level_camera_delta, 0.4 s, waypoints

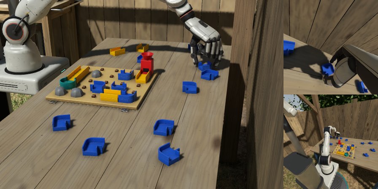R 268 512 1446, 1 100 0, 88 -1 -47, 39, tips 21 24 176, 21 108 178, 9 62 105, -14 57 94, -31 56 84. Base. Camera 545, 0 42 91, 100 1 0

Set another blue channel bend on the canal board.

R500502500500500500498t500503500i500498500m500500500r500500500l500500500 B500500500
